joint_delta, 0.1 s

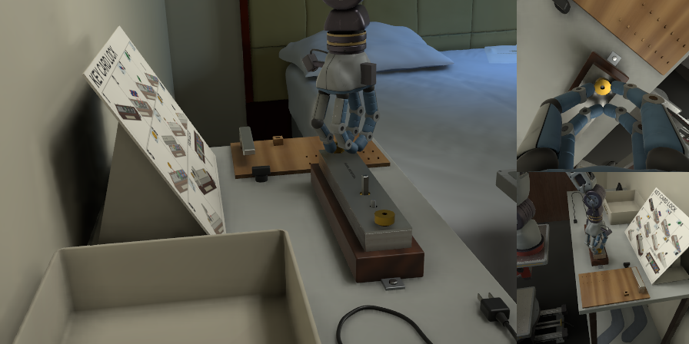R joints 23 13 134 0 33 121, 648 -143 881, 0 0 -100, -80 -59 0, 21, tips 16 -18 146, 18 19 147, -18 7 143, -18 -7 142. Torso joints 341. Camera 855 799 1205, -6 -93 -36, -99 9 -5

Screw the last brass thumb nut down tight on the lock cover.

R501485487500527487505t500497499i500504500m500506501r500495501
